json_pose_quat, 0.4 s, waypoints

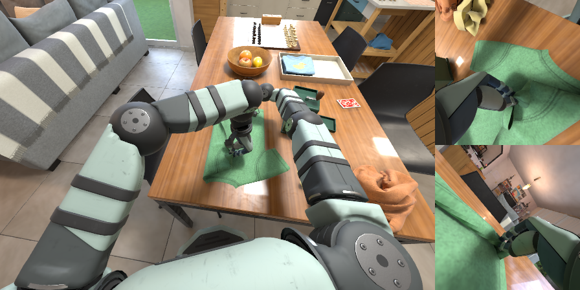R 663 -149 777, 25 47 -85, 33 78 53, 0, tips 11 32 105, 18 43 106, 1 43 105, -11 42 103. L 406 -136 781, 14 48 -87, 27 83 50, 0, tips 12 -32 105, 18 -44 106, 4 -45 105, -11 -42 103. Base. Head -12 55. Camera 125 -17 1266, 56 -12 -82, -21 -98 0
{"right": {"position": [0.663, -0.149, 0.777], "rotation": [0.075, 0.198, 0.940, 0.267], "gripper": 0.000, "thumb": [0.011, 0.032, 0.105], "index": [0.018, 0.043, 0.106], "middle": [0.001, 0.043, 0.105], "ring": [-0.011, 0.042, 0.103]}, "left": {"position": [0.406, -0.136, 0.781], "rotation": [0.036, 0.149, 0.955, 0.255], "gripper": 0.000, "thumb": [0.012, -0.032, 0.105], "index": [0.018, -0.044, 0.106], "middle": [0.004, -0.045, 0.105], "ring": [-0.011, -0.042, 0.103]}, "base": [0.000, 0.000, 0.000], "head": [-0.210, 0.961]}

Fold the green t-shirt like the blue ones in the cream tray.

{"right": {"position": [0.663, -0.150, 0.780], "gripper": 0.042, "thumb": [0.012, 0.011, 0.104], "index": [0.017, 0.067, 0.105], "middle": [0.004, 0.066, 0.105], "ring": [-0.010, 0.066, 0.102]}, "left": {"position": [0.406, -0.137, 0.781], "gripper": 0.052, "thumb": [0.013, -0.008, 0.105], "index": [0.017, -0.070, 0.105], "middle": [0.003, -0.071, 0.106], "ring": [-0.010, -0.070, 0.102]}}
